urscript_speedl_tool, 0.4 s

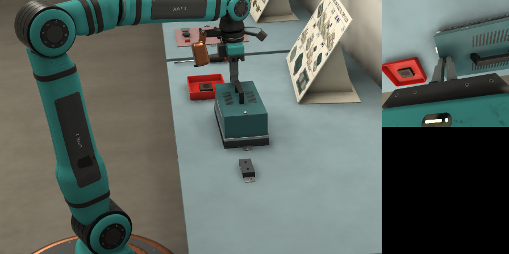R 93 673 1712, 1 100 0, 10 0 -99, 7. Base. Camera 782, -2 43 90, 100 5 0

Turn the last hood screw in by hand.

speedl(in_tool([0.000, 0.000, 0.000, 0.01, 0.00, 2.07]), a=5)
rq_move(255)
set_base([0.000, 0.000, 0.000])
